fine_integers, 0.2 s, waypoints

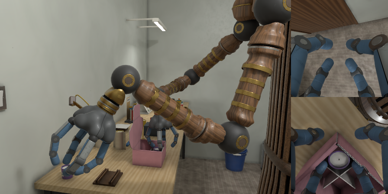R 502 -120 71, -10 -10 -99, -2 99 -10, 88, tips 0 -54 179, 54 0 179, 0 54 179, -54 0 179. L 659 562 241, 50 28 -82, 55 -84 5, 44, tips 0 32 179, 32 0 179, 0 -32 179, -32 0 179. Base. Camera 316 1092 514, 23 -96 -14, -97 -23 0
50212,-11999,7143,254,-30401,1535,8796,0,-5375,17861,5402,-35,17904,38,5382,17864,-5378,4,17859,65874,56176,24081,-27539,-8430,-8935,4426,0,3180,17902,3198,10,17907,7,-3206,17874,-3201,-10,17910,0,0,0

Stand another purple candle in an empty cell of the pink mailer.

50231,-12020,7929,255,-30402,1532,8854,0,-5400,17865,5444,-34,17913,25,5422,17873,-5382,3,17861,65865,56177,24093,-27521,-8424,-8959,4426,0,3187,17901,3153,-33,17893,1,-3159,17872,-3151,-29,17901,5,2,2
